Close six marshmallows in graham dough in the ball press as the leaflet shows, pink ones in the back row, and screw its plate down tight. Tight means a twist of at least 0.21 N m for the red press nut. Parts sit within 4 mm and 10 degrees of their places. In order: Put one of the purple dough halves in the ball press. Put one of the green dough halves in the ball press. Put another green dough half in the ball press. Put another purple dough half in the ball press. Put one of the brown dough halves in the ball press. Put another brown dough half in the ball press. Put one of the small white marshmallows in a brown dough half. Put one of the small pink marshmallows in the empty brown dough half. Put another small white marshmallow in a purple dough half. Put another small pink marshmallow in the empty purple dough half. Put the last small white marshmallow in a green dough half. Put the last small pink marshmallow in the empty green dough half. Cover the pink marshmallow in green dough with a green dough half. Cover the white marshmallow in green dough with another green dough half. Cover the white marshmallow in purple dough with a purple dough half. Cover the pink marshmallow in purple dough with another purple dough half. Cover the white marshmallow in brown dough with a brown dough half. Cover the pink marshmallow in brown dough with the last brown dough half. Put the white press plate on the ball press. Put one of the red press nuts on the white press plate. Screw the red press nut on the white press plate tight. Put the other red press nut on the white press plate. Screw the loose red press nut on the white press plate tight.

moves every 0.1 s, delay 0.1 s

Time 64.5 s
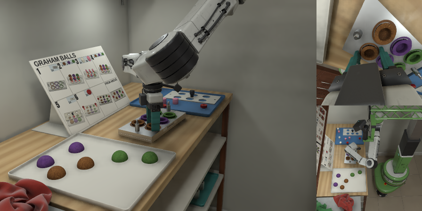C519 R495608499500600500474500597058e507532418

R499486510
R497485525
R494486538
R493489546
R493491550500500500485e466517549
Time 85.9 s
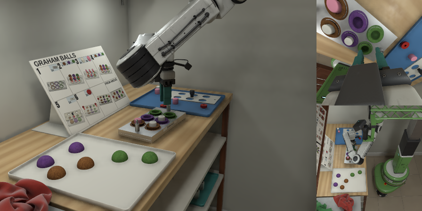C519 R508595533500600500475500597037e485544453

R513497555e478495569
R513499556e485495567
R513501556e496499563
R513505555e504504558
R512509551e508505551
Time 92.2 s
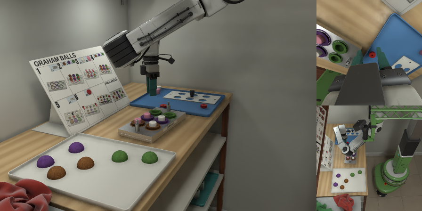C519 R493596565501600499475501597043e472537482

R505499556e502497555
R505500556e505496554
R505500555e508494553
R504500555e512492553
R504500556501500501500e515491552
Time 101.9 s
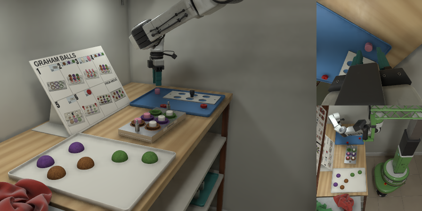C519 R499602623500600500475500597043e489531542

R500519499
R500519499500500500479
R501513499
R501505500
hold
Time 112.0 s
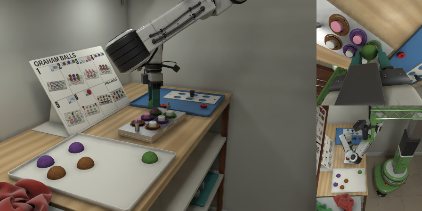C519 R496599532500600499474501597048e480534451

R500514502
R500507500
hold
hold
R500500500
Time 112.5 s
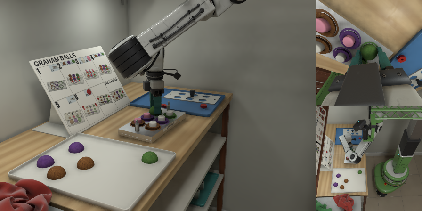C519 R497606534500600500475500597048e481538453

R500500500500500500514
R500500500500500500509
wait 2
R500499500
R500493500
R500485499
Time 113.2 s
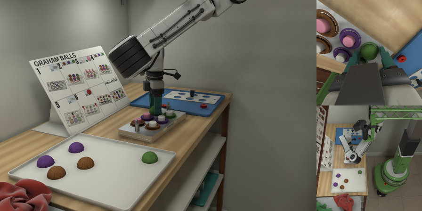C519 R497606534500600500475500597058e481538453

R501476493
R500470485
R499474469500499500500
R499483456500497500506e515476455
R499491449499496500500e524477448
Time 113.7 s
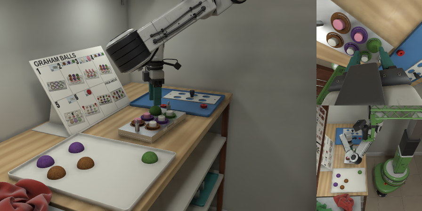C519 R497594527500600500474500597057e481532446

R499495447499496500500e532477447
R499498447500496500500e538476448
R498500447500496500500
R499502447500496499500
R499504447500496499500
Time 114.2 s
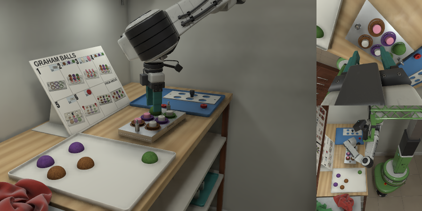C519 R495592500499600500467500594063e498519418

R499505447500496500500
R498506447499496500500e546473473
R499508447499496500500e543472478
R499510449500497500500
R499511452500497500500
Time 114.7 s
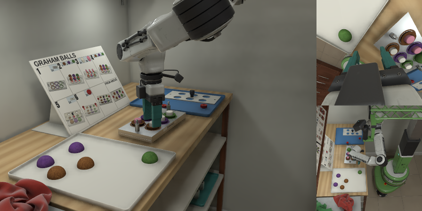C519 R494595471500600500460500592063e523505401

R498512457
R499513469
R500512482
R500508492
R500504497
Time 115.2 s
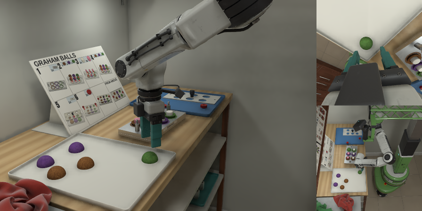C519 R493601452500600500458500591063e537500396

hold
hold
hold
hold
R498504498
R497509495
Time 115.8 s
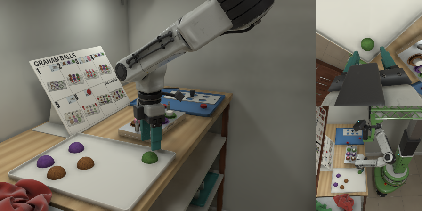C519 R493603452500600500458500591063e538501396

R498516495
R499521497
R500521499
R500516500500500500481
R500509500
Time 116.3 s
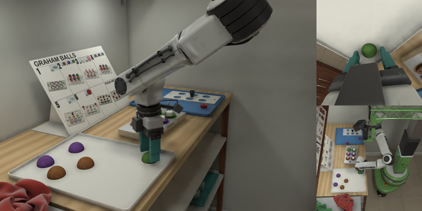C519 R492612450500600500458500591063e537507397

R500504500
hold
hold
hold
hold
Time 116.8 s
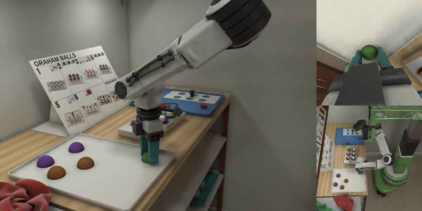C519 R492614450500600500458500591049e537509398

hold
R500500500500500500495
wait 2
R501493502
R502486505e497490499
R504479516
R506476530
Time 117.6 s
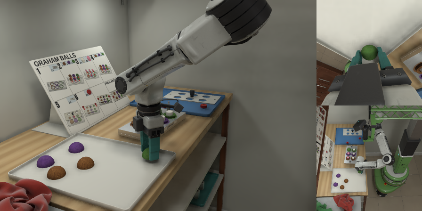C519 R493610451500600500458500591048e537507397

R509478542500502500500
R511482549500504500500
R512485553500505500500
R512488554500506500500e459524519
R512491555500506500500e454528525
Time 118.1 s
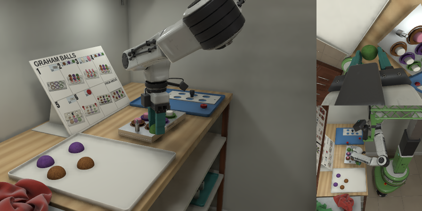C519 R499600475500600500463500593048e526511401

R513494555500506499500
R513495555500506500500
R512497555500505500500
R512500555500504500500
R512503554
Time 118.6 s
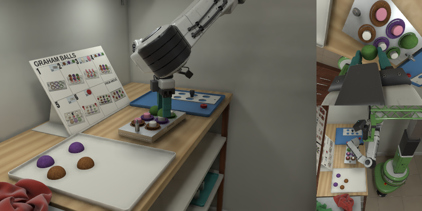C519 R505597504500600500473500596048e503529419

R512507551e475535554
R511512545
R506517529
R502518513
R501513503
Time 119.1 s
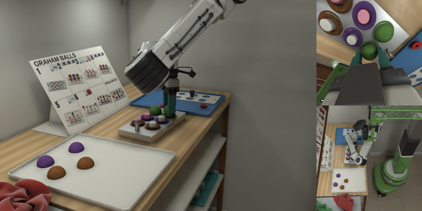C519 R511603526500600499474501597048e492546445

R500506500
hold
R500500500
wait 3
R500500500500500500515
R500500500500500500510
hold
hold
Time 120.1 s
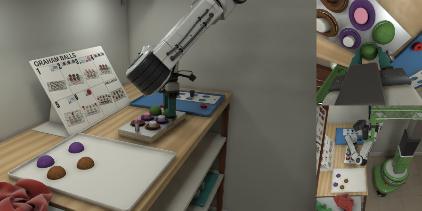C519 R511606526500600500474500597048e493547445

hold
hold
R500496500
R500489499
R495481496
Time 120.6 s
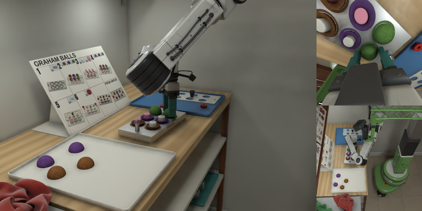C519 R511605526500600500474500597058e493547445

R487473490
R477472482
R468477475
R462484470500500500506e504468465
R459489468
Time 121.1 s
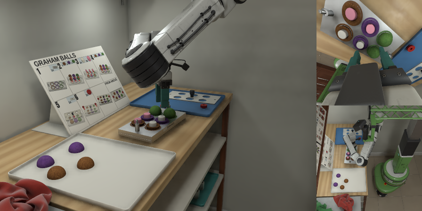C519 R501593519500600500474500597058e492539437

R458494467
R457497467
R457500467
R457501467e511483482
R458503467e509484485
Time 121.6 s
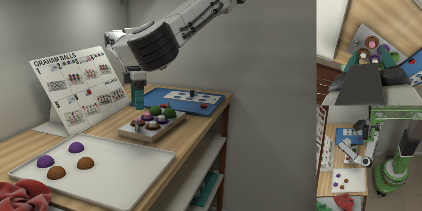C519 R479590502500600500474500597064e497525422

R458504467e507487488
R458506467e505491492
R458507467e503494495
R459508467e500496498
R459510467e498499501
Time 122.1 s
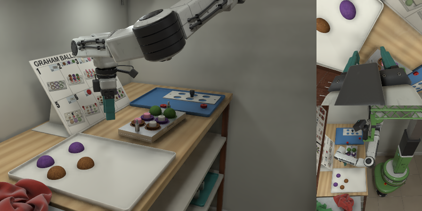C519 R456593485500600500474500597064e500519417

R460511469e496500503
R463513472e494501505
R470514478
R480513485
R490510492
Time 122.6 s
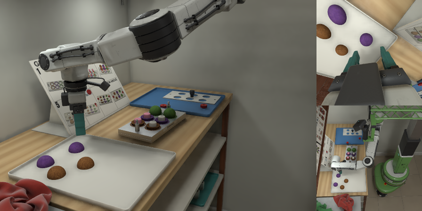C519 R436599470500600500474500597064e497520419

R496506497
R499503500
hold
hold
R501499500
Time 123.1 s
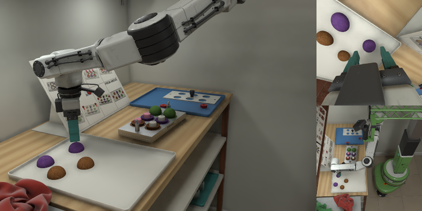C519 R433603468500600500474500597064e497522420

hold
R500500500
R500504500
R500510500
R501517500
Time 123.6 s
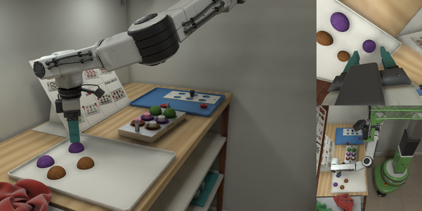C519 R433604468500600500474500597064e497522420

R501521501
R501520500
R500515500500501500480
R500509500
R500504500
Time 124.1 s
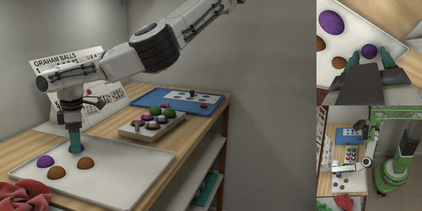C519 R433613468500600500475500597064e497527423

hold
hold
hold
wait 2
R501493501e499494497
R503486502e500490495
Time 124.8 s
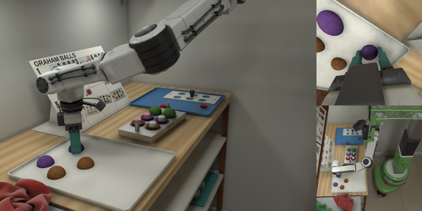C519 R433614468500600500475500597048e497528423

R510478506e503488491
R519473512e506488489
R529473520e509489488
R537476525e509492490
R542482528e509497492
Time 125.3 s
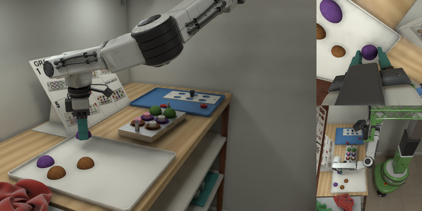C519 R441602473499600500475500597048e499522418

R544486529e507499494
R545489530e505502497
R546491530e502504500
R545494530e500507503
R545496530e498510506
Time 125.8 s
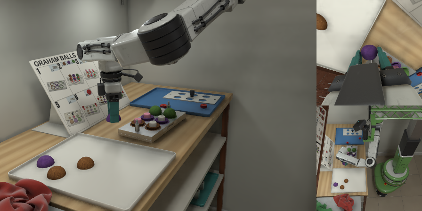C519 R464595488499600500475500597048e503522416

R545498530e496514510
R546501531e494517513
R545504530e493520516
R544508529e493524520
R540514527e495526521
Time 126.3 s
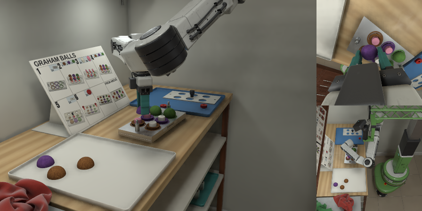C519 R488595503500600500475500597048e501530422

R534518523
R521520514
R508519505
R501513501
R500506500
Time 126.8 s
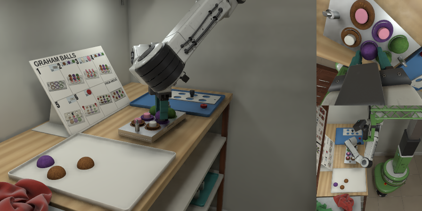C519 R503604512500600500475500597048e500540430

R500502500
hold
hold
R500500500500500500514
R500500500500500500509
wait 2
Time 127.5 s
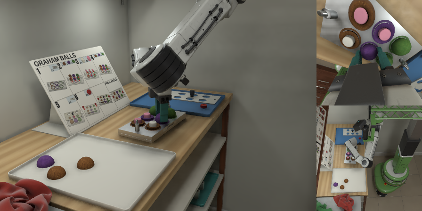C519 R503606512500600500475500597048e501541430

hold
hold
R500496500
R500489500
R495482496
R486477489
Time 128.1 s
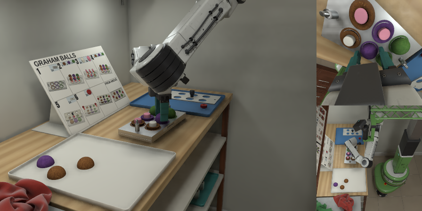C519 R503604512500600500475500597057e500540430

R475477480
R466482473
R461487468500501500506
R459491467500503500500e508471477
R458494466500503500500e507473481
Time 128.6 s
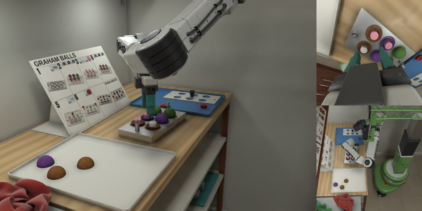C519 R489594501500600500475500597057e502529420

R458496466500503500500e507478485
R458497466500503500500e507483488
R458498467500503500500e504486492
R458500467500503501500e502488494
R458501466500503501500e500491497
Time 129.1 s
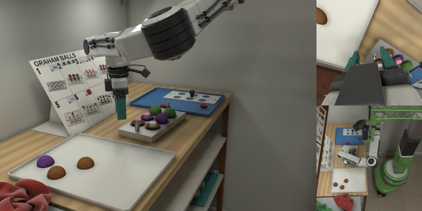C519 R466592484501600500481500598063e505518413

R458501466500504500500e498493499
R458502467500504500500e495494501
R459503467500503501500e492497504
R459504467500503501500e490499506
R458505467500503501500e488500508
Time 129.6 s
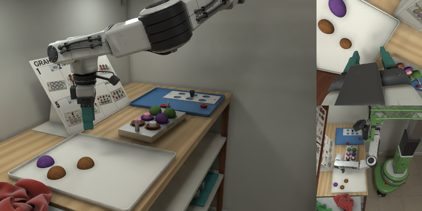C519 R443593466501600500487500599063e503514413

R458508467499503500500e486502511
R461510468e483504514
R463512471500501501500e483504515
R471513477e484507515
R482514485
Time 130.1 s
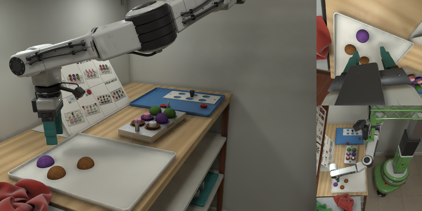C519 R422597450501600500492500600063e495516419

R491512493
R497507498
R499503501
hold
hold
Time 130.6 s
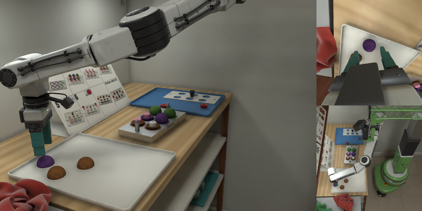C519 R416602446500600500492500600063e492518423

hold
R500504500
R500510500
R500517500
R500521500
